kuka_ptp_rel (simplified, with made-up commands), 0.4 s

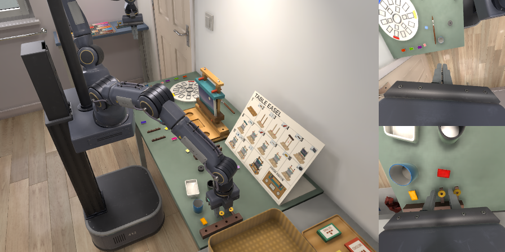R joints 64 56 -1 50 -10 56 30, 314 -729 18, 0 0 -100, 100 0 0, 31. L joints -23 -5 -31 109 -23 74 74, 338 332 328, 1 0 -100, -96 26 -1, 2. Torso joints 572. Base. Camera -22 -1257 911, 31 73 -62, 91 -41 -4

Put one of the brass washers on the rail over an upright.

R: PTP_REL {A1 -0.03, A2 0.12, A3 -0.09, A4 -0.40, A5 -0.05, A6 0.61, A7 -0.02}
R: GRIP(11.9)
L: GRIP(5.8)
